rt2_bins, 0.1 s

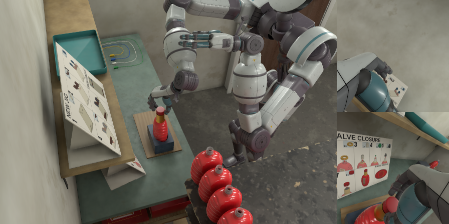R 739 -25 1074, 0 -1 -100, 54 -84 0, 44, tips 22 26 153, 34 90 154, 9 90 154. L 634 25 1492, 61 -78 -14, -77 -54 -35, 119, tips 21 14 152, 30 -130 154, 6 -130 154. Base. Camera 1239 911 2188, -34 -59 -73, -88 48 3

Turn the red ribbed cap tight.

0 129 128 128 128 126 168 158 128 128 128 127 128 128 128 128 128 128 128 128 128 128 128 0 128 128 128 128 128 128 128 128 128 128 128 128
